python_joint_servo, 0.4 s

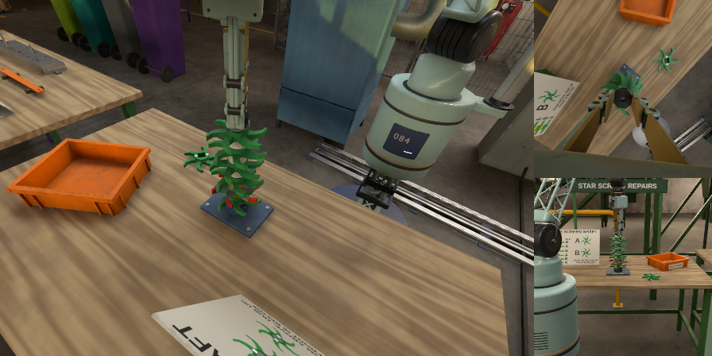R joints 25 34 97 0 49 -146, 742 -327 1085, 0 0 -100, -85 -52 0, 42. Torso joints 150. Base. Camera 1098 -48 1320, -65 -36 -68, -54 84 8
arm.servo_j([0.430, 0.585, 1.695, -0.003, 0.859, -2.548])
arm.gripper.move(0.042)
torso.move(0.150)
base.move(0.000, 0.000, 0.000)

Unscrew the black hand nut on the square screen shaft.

arm.servo_j([0.430, 0.586, 1.695, -0.002, 0.859, -2.780])
arm.gripper.move(0.026)
